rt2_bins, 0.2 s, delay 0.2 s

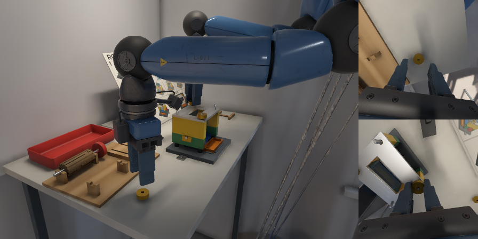R 429 -35 131, 0 0 -100, 89 -47 0, 25. L 388 297 63, -1 0 -100, -86 52 0, 43. Base. Camera 129 626 326, 44 -83 -34, -88 -47 2

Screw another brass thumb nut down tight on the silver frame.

0 128 128 128 128 129 123 147 128 128 128 128 128 128 139 128 128 128
